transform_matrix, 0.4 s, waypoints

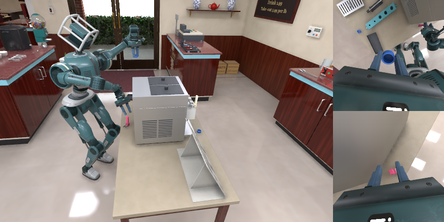R 427 -22 128, 56 -22 -80, -34 -94 1, 38. L 341 298 496, 5 -2 -100, -26 -97 1, 34. Base. Camera 1167 -1132 944, -30 80 -52, 93 37 3
right matrix: 0.751 -0.344 0.564 0.427 -0.269 -0.939 -0.215 -0.022 0.603 0.010 -0.798 0.128; gripper: 0.038
left matrix: 0.964 -0.260 0.053 0.341 -0.259 -0.966 -0.023 0.298 0.057 0.008 -0.998 0.496; gripper: 0.034
base: 0.000 0.000 0.000

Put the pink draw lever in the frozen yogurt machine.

right matrix: 0.780 -0.168 0.603 0.424 -0.131 -0.986 -0.105 -0.021 0.612 0.003 -0.791 0.058
left gripper: 0.000
